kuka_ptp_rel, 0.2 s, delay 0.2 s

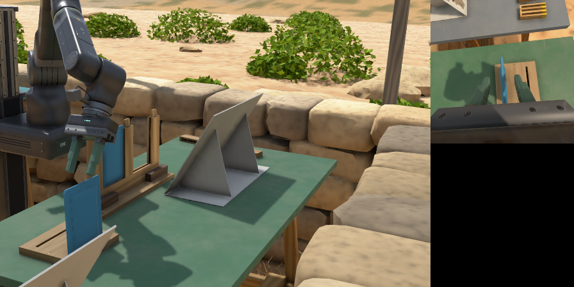R joints 42 53 64 149 -43 -113, 549 -480 203, 5 -53 -85, -100 -1 -5, 44. Torso joints 529. Base. Camera 1304 -1474 615, -38 88 -27, 91 41 4

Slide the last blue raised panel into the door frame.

PTP_REL {A1 -0.04, A2 2.01, A3 -0.03, A4 -1.25, A5 1.65, A6 1.69}
